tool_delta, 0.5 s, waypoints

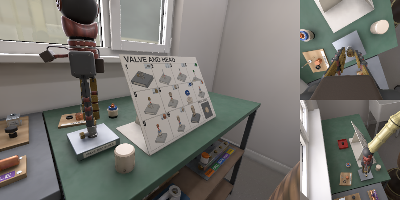R -167 176 364, 0 100 0, 29 -1 -96, 33. Base. Camera 1046, 1 31 95, 100 -4 0

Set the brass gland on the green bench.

R500501501501500519477 B500500500
